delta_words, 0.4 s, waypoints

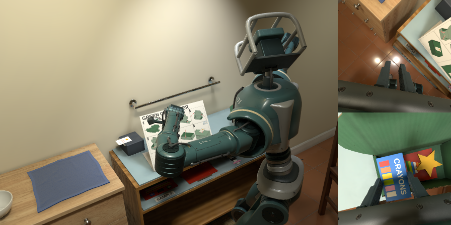R 438 899 1633, -13 96 26, 89 1 45, 55. L -77 727 1058, -30 94 18, 48 -2 88, 20. Base. Camera 1765, -3 46 89, 100 7 0

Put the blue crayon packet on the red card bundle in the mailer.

R right 13 down 4 away 9 tipaway 0 close 3 L right 0
